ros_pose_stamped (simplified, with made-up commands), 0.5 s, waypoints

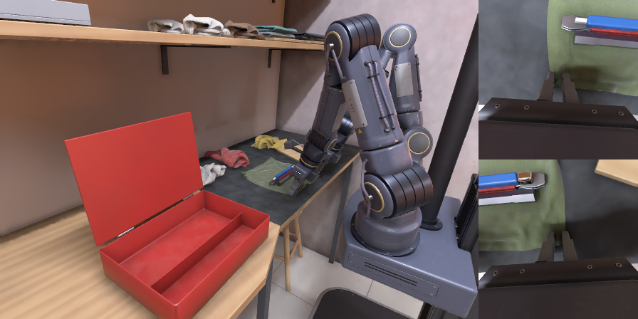R 343 -175 16, 34 -2 -94, -6 -100 0, 13. L 359 35 16, 35 -2 -94, -6 -100 0, 13. Base. Camera 57 845 471, 51 -77 -38, -83 -56 2
right_pose: {position: {x: 0.3428, y: -0.1747, z: 0.0160}, orientation: {x: 0.984, y: -0.029, z: 0.175, w: 0.006}}
right_gripper: {position: 0.0126}
left_pose: {position: {x: 0.3591, y: 0.0351, z: 0.0159}, orientation: {x: 0.984, y: -0.031, z: 0.177, w: 0.004}}
left_gripper: {position: 0.0132}
base: {forward: 0.0000, left: 0.0000, turn_left: 0.000}

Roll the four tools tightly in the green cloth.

right_pose: {position: {x: 0.3427, y: -0.1710, z: 0.0144}, orientation: {x: 0.985, y: -0.030, z: 0.173, w: 0.006}}
right_gripper: {position: 0.0024}
left_pose: {position: {x: 0.3587, y: 0.0314, z: 0.0135}, orientation: {x: 0.985, y: -0.031, z: 0.172, w: 0.006}}
left_gripper: {position: 0.0021}
base: {forward: 0.0000, left: -0.0002, turn_left: 0.000}
